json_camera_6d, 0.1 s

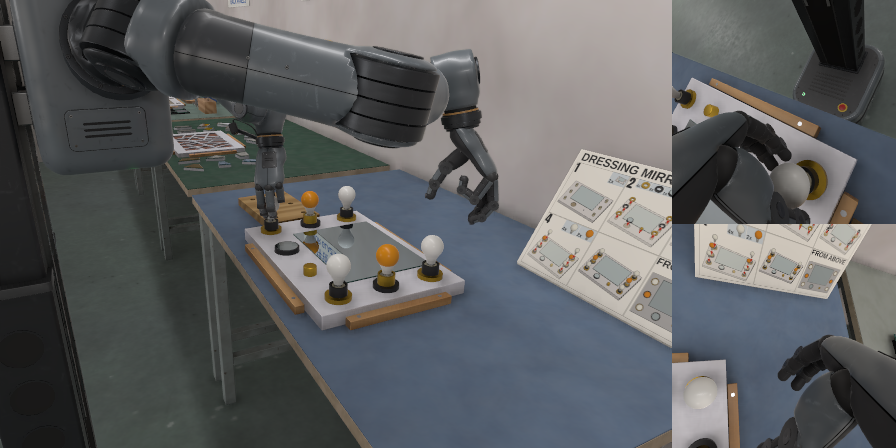R 209 -37 909, -42 83 36, 87 48 -10, 68, tips 16 5 124, 27 89 125, 6 89 124, -13 40 66. L -159 -51 1239, 7 71 70, -2 -70 71, 54, tips 17 -12 124, 27 -82 125, 6 -82 125, -13 -40 66. Base. Camera 507, 1 -93 -36
{"right": {"position": [0.209, -0.037, 0.909], "rotation": [0.261, -0.270, 0.927, 0.869, 0.484, -0.104], "gripper": 0.068, "thumb": [0.016, 0.005, 0.124], "index": [0.027, 0.089, 0.125], "middle": [0.006, 0.089, 0.124], "ring": [-0.013, 0.040, 0.066]}, "left": {"position": [-0.159, -0.051, 1.239], "rotation": [-0.998, 0.058, 0.035, -0.016, -0.704, 0.710], "gripper": 0.054, "thumb": [0.017, -0.012, 0.124], "index": [0.027, -0.082, 0.125], "middle": [0.006, -0.082, 0.125], "ring": [-0.013, -0.040, 0.066]}, "base": [0.000, 0.000, 0.000]}

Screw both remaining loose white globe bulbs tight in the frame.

{"right": {"position": [0.209, -0.037, 0.909], "rotation": [0.261, -0.270, 0.927, 0.869, 0.483, -0.104], "gripper": 0.067, "thumb": [0.016, 0.005, 0.124], "index": [0.027, 0.089, 0.125], "middle": [0.006, 0.089, 0.125], "ring": [-0.013, 0.040, 0.067]}, "left": {"position": [-0.157, -0.052, 1.238], "rotation": [-0.912, 0.208, -0.353, -0.395, -0.672, 0.626], "gripper": 0.054, "thumb": [0.017, -0.011, 0.124], "index": [0.027, -0.082, 0.125], "middle": [0.006, -0.082, 0.124], "ring": [-0.013, -0.040, 0.067]}, "base": [0.000, 0.000, 0.000]}
